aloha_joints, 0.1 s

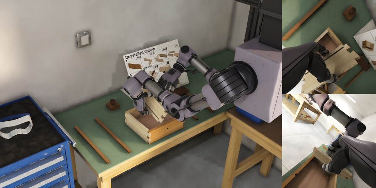R joints 33 -10 77 49 -103 -78, 543 -18 226, 2 32 -95, -13 94 32, 36, tips 15 21 124, 23 71 126, 5 72 125, -13 72 122, -33 73 110. L joints 38 -10 57 23 -87 83, 615 41 171, -8 -92 -39, -24 -36 90, 74, tips 15 -3 125, 25 -91 126, 5 -92 125, -15 -92 121, -36 -86 110. Torso joints 575. Base. Camera -543 1155 1281, 62 -56 -55, -67 -74 1
[0.667, -0.173, 0.995, 0.395, -1.520, 1.457, 0.77, 0.015, -0.003, 0.125, 0.025, -0.091, 0.126, 0.005, -0.092, 0.125, -0.015, -0.092, 0.121, -0.036, -0.086, 0.110, 0.573, -0.178, 1.349, 0.848, -1.798, -1.366, 0.38, 0.015, 0.021, 0.124, 0.023, 0.071, 0.126, 0.005, 0.072, 0.125, -0.013, 0.072, 0.122, -0.033, 0.073, 0.110, 0.575, 0.000, 0.000, 0.000]

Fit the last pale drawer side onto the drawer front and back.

[0.720, -0.199, 0.880, 0.435, -1.516, 1.622, 0.61, 0.018, -0.047, 0.118, 0.023, -0.067, 0.124, 0.005, -0.076, 0.123, -0.015, -0.085, 0.122, -0.036, -0.086, 0.110, 0.572, -0.178, 1.351, 0.847, -1.797, -1.364, 0.37, 0.015, 0.021, 0.124, 0.023, 0.071, 0.126, 0.005, 0.072, 0.125, -0.013, 0.072, 0.122, -0.034, 0.072, 0.110, 0.575, 0.000, 0.000, 0.000]
